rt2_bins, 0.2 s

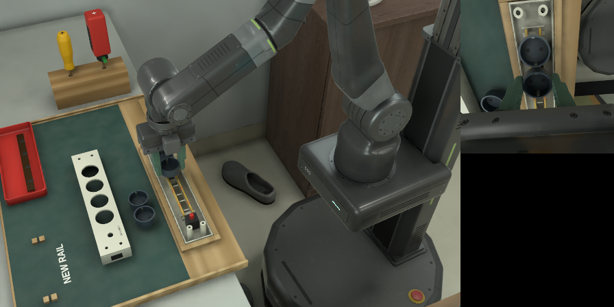R 538 -80 57, 0 0 -100, -100 8 0, 41. Camera 789 701 910, -32 -63 -71, -89 45 0

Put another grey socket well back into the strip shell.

0 128 128 124 128 128 128 183
